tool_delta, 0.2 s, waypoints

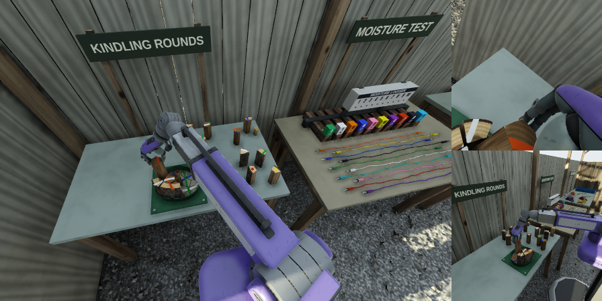R -314 650 485, 1 100 0, -99 1 -15, 38, tips 15 18 122, 24 73 123, 6 71 123, -8 28 64, -17 31 56. Base. Head -12 50. Camera 874, 0 77 64, 100 0 0

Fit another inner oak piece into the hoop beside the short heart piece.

R500499527500500500485t504537486i498479496m500481493r500500499l500500500 B500500500
